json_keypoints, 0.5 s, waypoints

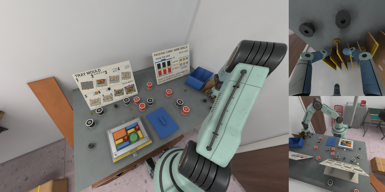R 222 -567 881, -12 -41 -91, 69 -69 22, 94, tips 0 -26 146, 23 13 147, -97 56 127. Base. Head -25 52. Camera 41 179 1521, 56 -26 -79, -42 -91 0
{"arm": {"points": [236.6, -518.2, 990.1, 183.1, -527.6, 868.9, 261.7, -606.4, 894.0], "thumb": [0.0, -26.3, 146.1], "index": [23.5, 13.1, 146.7], "middle": [-96.7, 56.1, 127.4]}, "base": [0.0, 0.0, 0.000], "head": [-0.435, 0.907]}

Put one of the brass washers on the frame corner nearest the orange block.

{"arm": {"points": [232.2, -528.1, 949.7, 182.0, -534.1, 826.8, 260.6, -613.1, 851.6], "thumb": [0.0, -26.9, 146.3], "index": [23.4, 13.0, 146.8], "middle": [-96.2, 55.8, 127.6]}, "base": [0.0, -0.1, 0.000], "head": [-0.436, 0.905]}
